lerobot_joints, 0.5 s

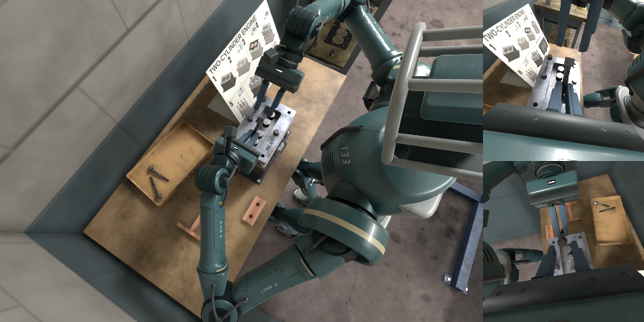R joints 98 35 -68 116 -68 68 -6, 352 24 350, 1 67 -74, 100 1 2, 30. L joints 58 61 -42 127 -60 62 -33, 351 86 295, -1 -87 -49, -100 1 0, 8. Torso joints 354. Base. Camera 230 339 898, 17 -27 -95, -86 -52 -1
{"right_j1.pos": 98.3, "right_j2.pos": 35.3, "right_j3.pos": -68.3, "right_j4.pos": 116.1, "right_j5.pos": -68.5, "right_j6.pos": 68.1, "right_j7.pos": -5.6, "right_grip.pos": 27, "left_j1.pos": 57.7, "left_j2.pos": 60.6, "left_j3.pos": -41.8, "left_j4.pos": 126.7, "left_j5.pos": -60.2, "left_j6.pos": 61.8, "left_j7.pos": -32.6, "left_grip.pos": 8, "t1.pos": 353.5, "forward.pos": 0.0, "left.pos": 0.0, "turn_left.pos": 0.0}

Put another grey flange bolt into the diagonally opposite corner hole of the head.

{"right_j1.pos": 100.3, "right_j2.pos": 33.1, "right_j3.pos": -73.5, "right_j4.pos": 116.6, "right_j5.pos": -70.3, "right_j6.pos": 64.1, "right_j7.pos": 12.8, "right_grip.pos": 27, "left_j1.pos": 57.9, "left_j2.pos": 60.5, "left_j3.pos": -41.7, "left_j4.pos": 126.7, "left_j5.pos": -60.1, "left_j6.pos": 61.9, "left_j7.pos": -32.5, "left_grip.pos": 0, "t1.pos": 352.7, "forward.pos": -0.1, "left.pos": 0.0, "turn_left.pos": 0.0}
